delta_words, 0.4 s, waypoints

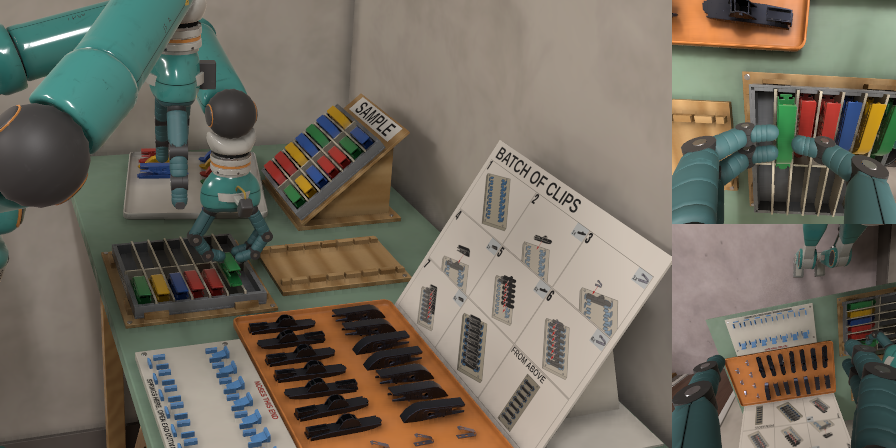R -166 432 1132, 0 100 0, -20 0 98, 126, tips 0 -75 146, 12 74 147, -12 74 147. L -127 684 1423, 0 100 0, -94 0 -33, 12, tips 0 16 130, 12 -13 130, -12 -13 131. Base. Camera 1545, 2 40 92, 100 -5 0

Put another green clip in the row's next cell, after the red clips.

R right 0i500500500 L left 1 down 2 away 1 tipaway 0 close 12t500482487i500514492m500513493 B500500500
